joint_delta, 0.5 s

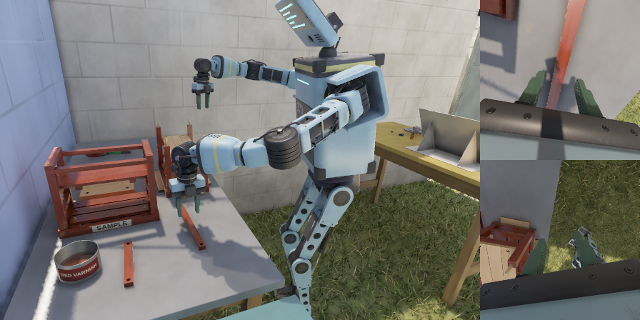R joints 105 47 -91 78 94 -95 -102, 533 -342 1103, 0 0 -100, -73 -69 0, 45. L joints 75 39 -79 66 75 -80 -41, 545 326 877, -1 0 -100, -92 -38 1, 50. Torso joints 513. Base. Camera 438 1159 1402, -7 -93 -37, -100 6 4

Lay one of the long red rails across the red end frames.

R500500500500500500500500 L465471498440485545474500 B500500500
